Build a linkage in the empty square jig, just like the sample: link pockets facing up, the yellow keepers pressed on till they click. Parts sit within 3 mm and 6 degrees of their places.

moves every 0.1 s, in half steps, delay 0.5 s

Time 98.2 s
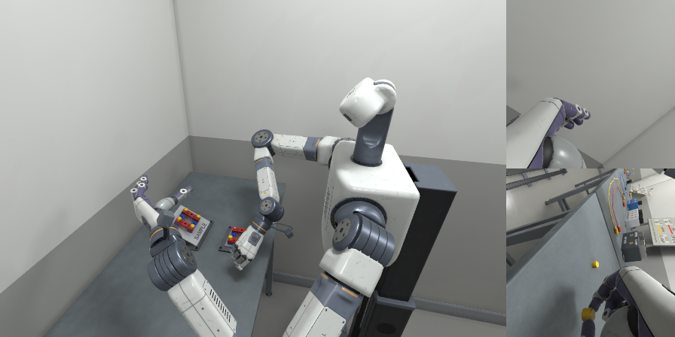C529 R486682421447584513470496405003t518533606i518559608m507544566r490540559l479540553e513610514 L445590391518487597598514483096t515512623i521394624m504394625r487393622l472396602e512659312

R483502592500522500500
R485504590500522500500e558492545
R486510575500518500500m500501499r500501499e546494533
R489516555502514500500e530504519
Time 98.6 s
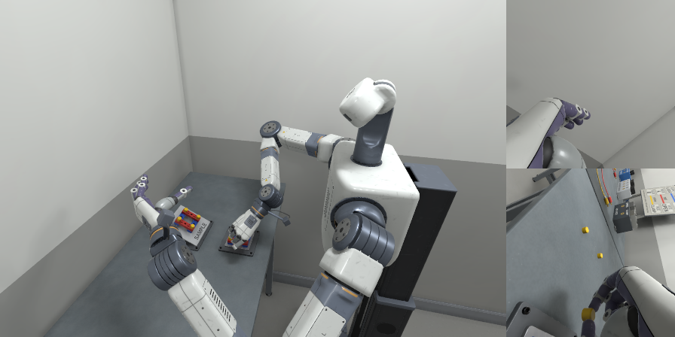C529 R483680440450584522456497410003t518533606i518559608m507544564r490541557l479541552e525607528 L445590392518487598598514483096t515512623i521394624m504394625r487393622l472396602e512659312

R493516532502510500500e516510510
R496510513e505504503
hold
hold
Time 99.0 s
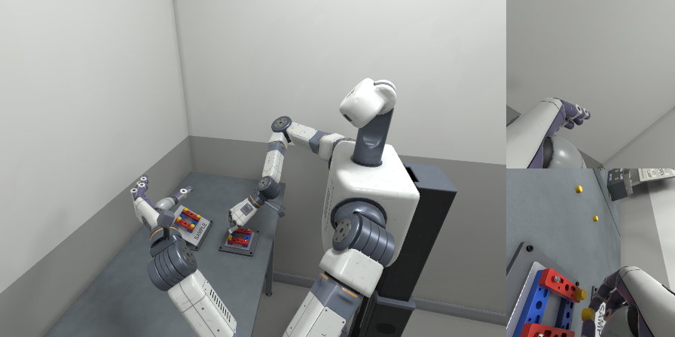C529 R480681459454584529442496418003t518533606i518559608m507545563r490542556l478541551e538606538 L445590391518487597598514483096t515512623i521394624m504394625r487393622l472396602e512659312

hold
R500502500
R500504500
R500508500
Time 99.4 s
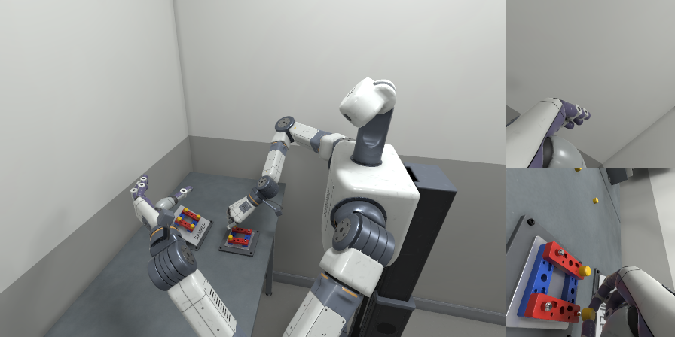C529 R479684464455584531439497421004t518533606i518559608m507545562r490542556l478541551e540607539 L445590391518487597598514483096t515512623i521394624m504394625r487393622l472396602e512659312

R500510500
R500510500
R500508500
R500506500
hold
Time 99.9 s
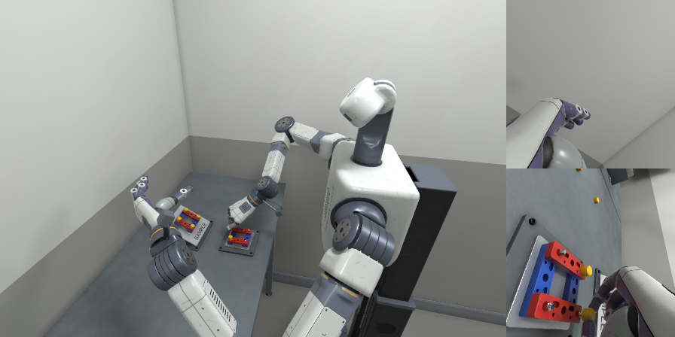C529 R479685464455584531439497421004t518533606i518559608m507545562r490542556l478541551e539608539 L445590391518487597598514483096t515512623i521394624m504394625r487393622l472396602e512659312

hold
hold
Rt500502499i501496498
Rt500500499i500499500
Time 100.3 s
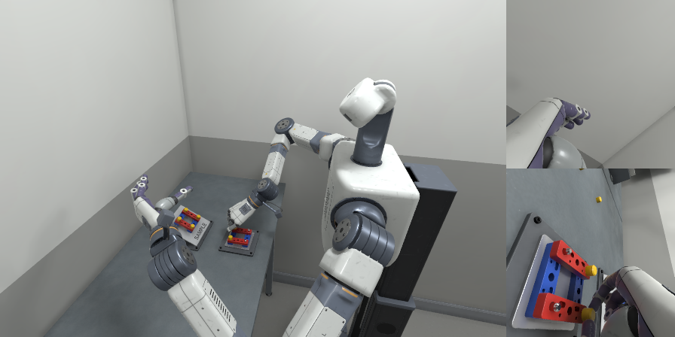C529 R479686464455584531439497421004t518533606i518559608m507545562r490542556l478541551e539609539 L445590391518487597598514483096t515512623i521394624m504394625r487393622l472396602e512659312

Rt500498500i500502500
Rt500495502i499504500
Rt499492502i499508499m500499503r500499502l500499501
Rm500499506r500497503l501497503
Rt500498499i500504499r500498506l501498505
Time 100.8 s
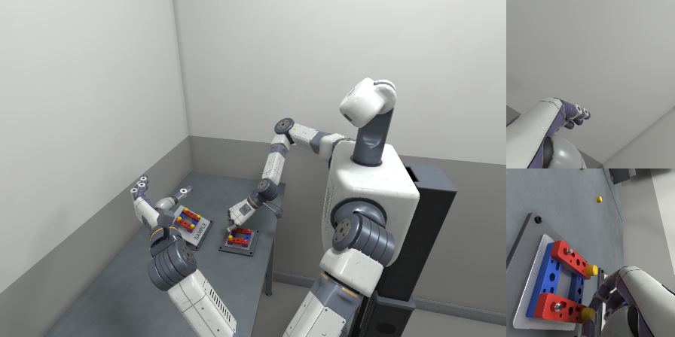C529 R479686464455584531439497421004t518533606i518559608m507545562r490542556l478541551e539609539 L445590391518487597598514483096t515512623i521394624m504394625r487393622l472396602e512659312

Rt500501499m499500506l500499503
R500494500m499500505r500500503l500500502
R500482498m500499505r500500502l500500502
R497478494500500502500r500500502
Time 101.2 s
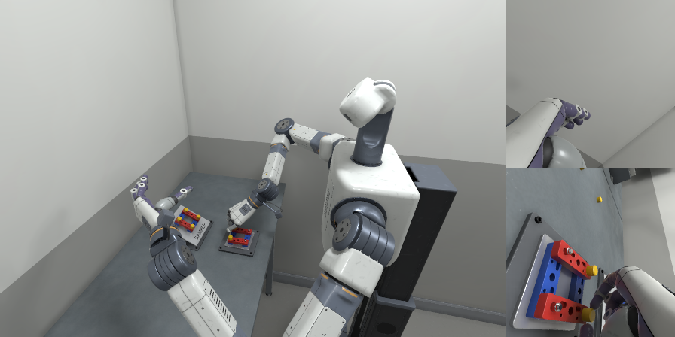C529 R479686464455584531439497421016t517525608i517567608m507544567r490540558l479539553e539609539 L445590391518487597598514483096t515512623i521394624m504394625r487393622l472396602e512659312

R492482487r500500502l501500502
R489492482503500504500m500500501r500500502l501500502
R488502480503500504500r500500502
R491510485
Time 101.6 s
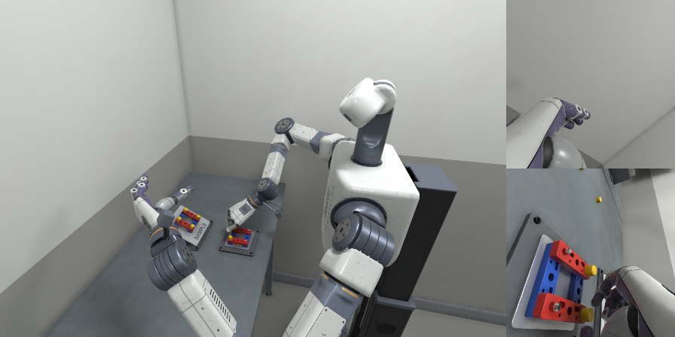C529 R479685463455584531439497421014t517526607i518568607m506544572r490540562l478539556e539608539 L445590391518487597598514483096t515512623i521394624m504394625r487393622l472396602e512659312

R495512495500500502500l500500501
R500514500
R504518501i500499500
R502520502e498506498
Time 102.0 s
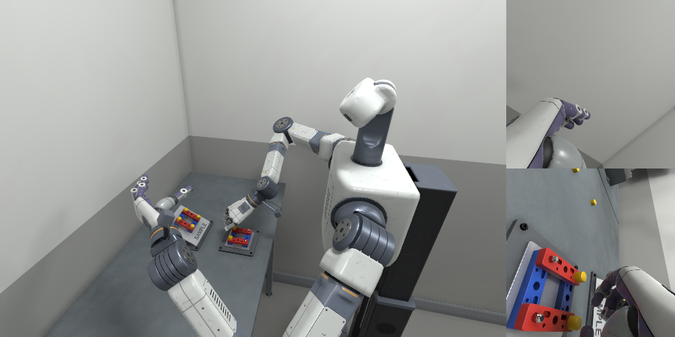C529 R477683460453582532439497421014t517527607i518568607m506543574r490540565l479539559e536608536 L445590391518487597598514483096t515512623i521394624m504394625r487393622l472396602e512659312

R500518502t504499502
hold
Rt507498503
hold
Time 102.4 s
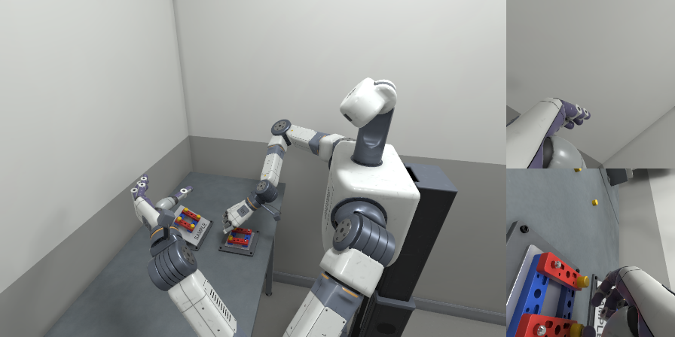C529 R477685459452582533439496421012t514528605i518567607m506543574r490540566l479539560e535610536 L446589391518487597598514483096t515512623i521394624m504394625r487393622l472396602e512659312

R498506502t508497503
R496494501t509497504
R495482497
R498470488t505498502
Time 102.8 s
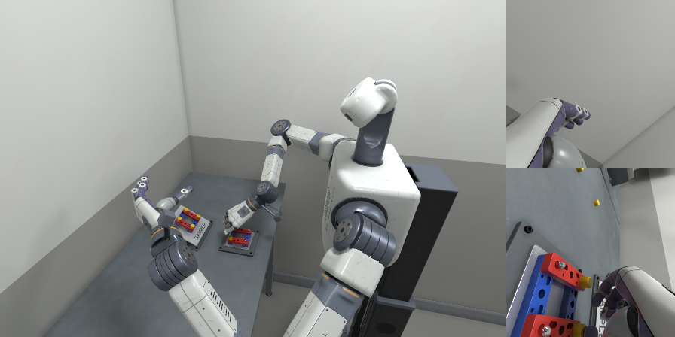C529 R477685459453582533439497421012t514528605i518567607m506543574r490540566l479539560e534610535 L446589391518487597598514483096t515512623i521394624m504394625r487393622l472396602e512659312

R496468466500494500500t500499500
R495480436500482500500t496501498e458486467
R493492412500476500500t495502498e443494453
R492498404500474500500e440496445
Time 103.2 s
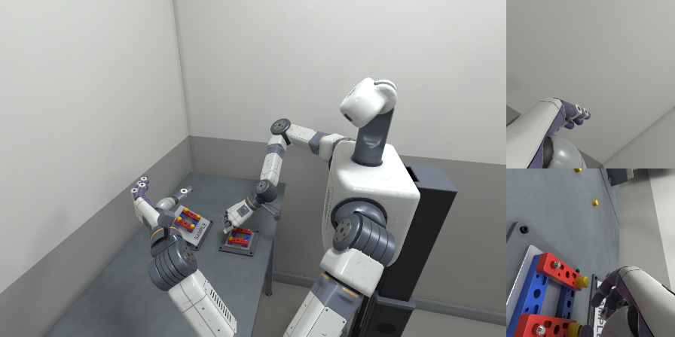C529 R476682459453582533439497421015t522526608i518567607m506543574r490540566l479539560e534608535 L445590391518487597598514483096t515512623i521394624m504394625r487393622l472396602e512659312

R494500402500472500500e444500443
R494498404500472502500e447498440
R496500403500472500500e448494434
R494500402500472500500e452494431
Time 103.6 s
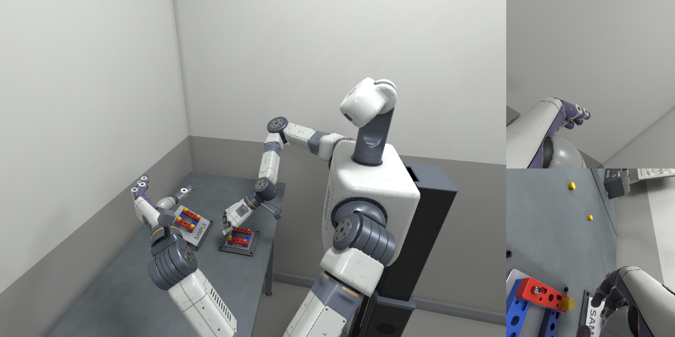C529 R475678444449582526450497414014t518526607i518567607m506543574r490540566l479539560e526606529 L446590391518487597598514483096t515512623i521394624m504394625r487393622l472396602e512659312

R494500402500472500500e456492430
R492500402498472500500e460490430
R492502404498472500500
R494510406500472500500
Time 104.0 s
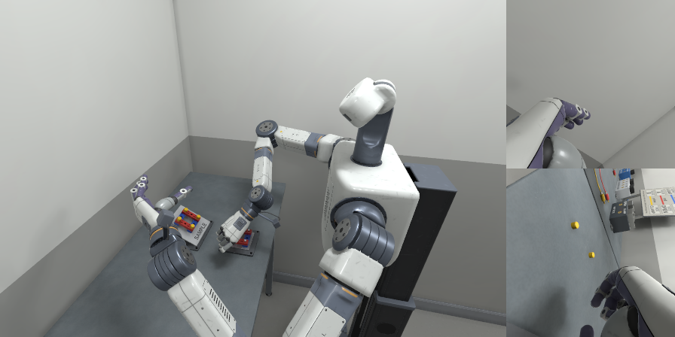C529 R474678422445582516469497405013t517527606i518567607m506543574r490540566l479539560e514605515 L446589391518487597598514483096t515512623i521394624m504394625r487393622l472396602e512659312

R495524412500472500500
R495544422498472500500
R496552438498476500500
R497546456498482500500
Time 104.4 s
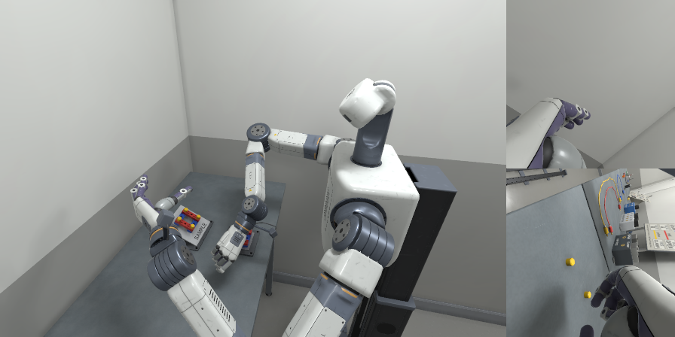C529 R472679401443582504489497401013t517527606i518567607m506543574r490540566l479539560e505603499 L445590391518487597598514483096t515512623i521394624m504394625r487393622l472396602e512659312

R500532474500488500500
R502516489500494500500
hold
hold
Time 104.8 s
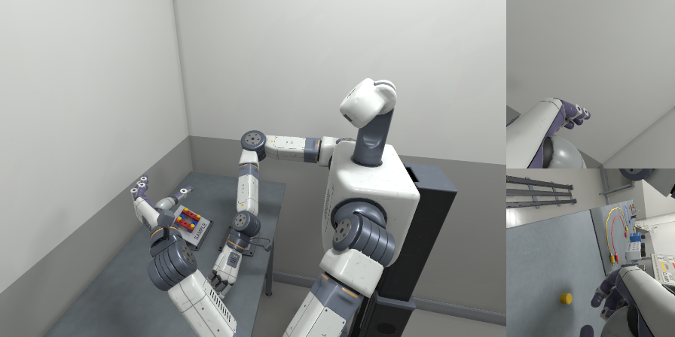C529 R471686386443582494506497400013t517527606i518567607m506543574r490540566l479539560e501607485 L445590391518487597598514483096t515512623i521394624m504394625r487393622l472396602e512659312

R498500502
hold
hold
R498500500
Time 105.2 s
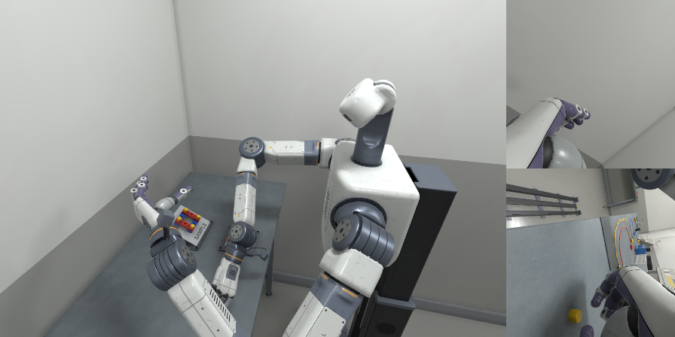C529 R471691382443582491512497401013t517527606i518567607m506543574r490540566l479539560e500610481 L445590391518487597598514483096t515512623i521394624m504394625r487393622l472396602e512659312

hold
hold
hold
R500512500
R500524500
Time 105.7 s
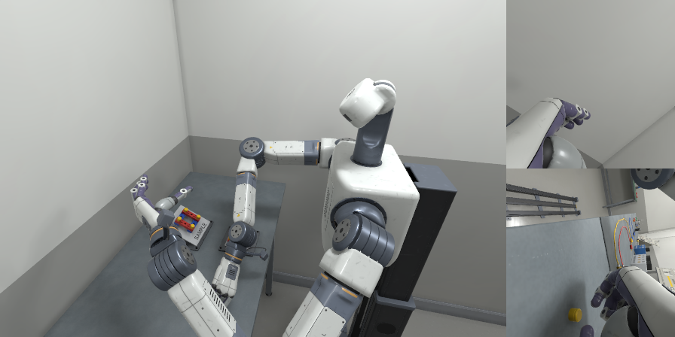C529 R470691382443582491512497401013t517527606i518567607m506543574r490540566l479539560e500610482 L445590391518487597598514483096t515512623i521394624m504394625r487393622l472396602e512659312

R502526502
R500518500
R500510500
hold
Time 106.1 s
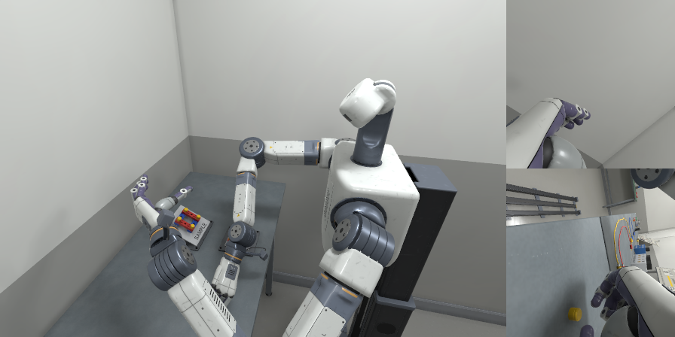C529 R470692382443582491512497401013t517527606i518567607m506543574r490540566l479539560e500611482 L445590391518487597598514483096t515512623i521394624m504394625r487393622l472396602e512659312

hold
hold
hold
Rt500505500i500496500
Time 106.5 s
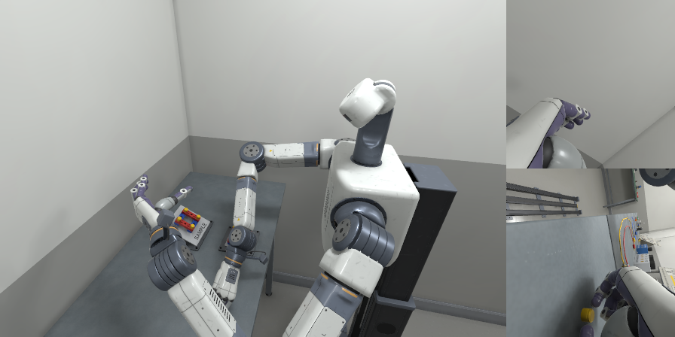C529 R470696382443582491512497401013t517527606i518567607m506543574r490540566l479539560e501615482 L445590391518487597598514483096t515512623i521394624m504394625r487393622l472396602e512659312

hold
Ri500496500
Rt500502500i500495500
hold
Rt500502500i501495500
Rt500499499i500499499
